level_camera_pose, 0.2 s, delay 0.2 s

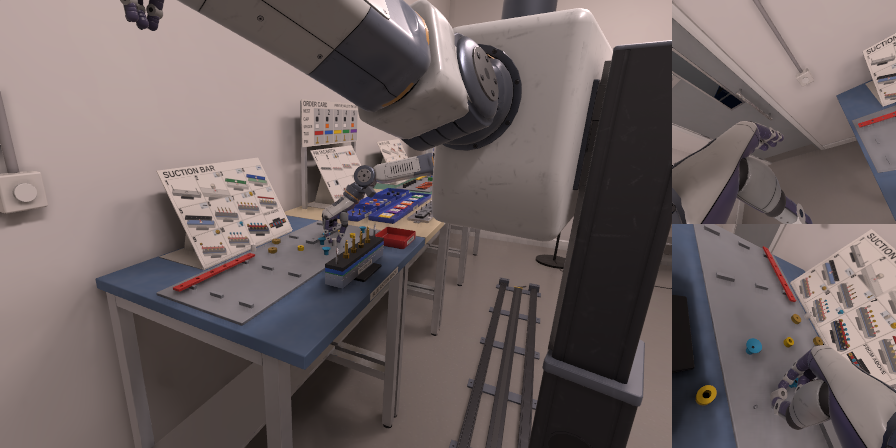R -1 376 1115, 0 100 0, -97 0 -24, 2, tips 15 36 124, 16 61 125, 7 44 67, -9 40 59, -21 39 54. L -185 -121 509, 0 100 0, 98 0 -20, 96, tips 15 12 123, 21 -106 124, 4 -106 125, -13 -107 122, -28 -104 102. Base. Camera 1257, 0 28 96, 100 -1 0
R500594529500600500403500476002t500500500i500500500m500500500r500500500l500500500 L454470377500600500598500480096t500500500i500500500m500500500r500500500l500500500 B500500500

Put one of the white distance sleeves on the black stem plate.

R500586521500600500401500484000t501507498i501494498m500500495r499501498l500501498
